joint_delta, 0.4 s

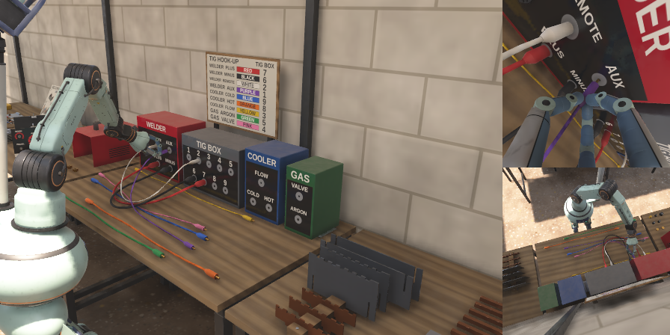R joints -37 38 94 81 -36 2, 613 313 157, 80 -6 -60, 25 -87 43, 6, tips 0 -13 146, 7 4 144, -9 7 146. Torso joints 276. Base. Camera -529 -1393 782, 68 66 -33, 70 -71 1

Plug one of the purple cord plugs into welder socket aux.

R503503497497503500494t500503499i499499500m504496498 B500500500
